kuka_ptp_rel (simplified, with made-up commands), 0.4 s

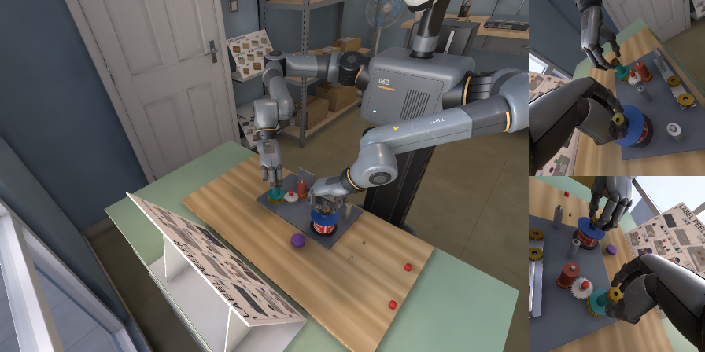R joints 61 79 -62 118 87 -48 5, 570 -173 104, 0 -1 -100, 66 75 -1, 30, tips 17 23 123, 26 70 124, 6 70 124, -13 41 64. L joints 107 57 -106 104 127 -32 -26, 569 23 109, 0 0 -100, -27 96 0, 21, tips 17 -27 124, 25 -65 125, 6 -65 125, -13 -40 67. Torso joints 606. Base. Camera 1032 288 662, -52 -57 -64, -70 71 -6

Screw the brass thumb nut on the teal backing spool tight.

R: PTP_REL {A1 1.82, A2 -12.16, A3 6.65, A4 -20.68, A5 25.80, A6 -23.27, A7 -54.51}
R: GRIP(30.2)
R: SET_thumb({thumb_x -0.1, thumb_y 1.4, thumb_z 0.0})
R: SET_index({index_x 0.0, index_y -2.0, index_z 0.0})
R: SET_middle({middle_x 0.0, middle_y -1.5, middle_z 0.1})
R: SET_ring({ring_x 0.2, ring_y 0.0, ring_z 0.9})
L: PTP_REL {A1 0.11, A2 -0.11, A3 -0.14, A4 -0.08, A5 -0.06, A6 0.03, A7 0.37}
L: GRIP(3.3)
L: SET_thumb({thumb_x 0.7, thumb_y -10.0, thumb_z -2.8})
L: SET_index({index_x -0.6, index_y 5.6, index_z -1.3})
L: SET_middle({middle_x 0.0, middle_y 4.7, middle_z -2.3})
L: SET_ring({ring_x 0.1, ring_y -0.1, ring_z -4.0})
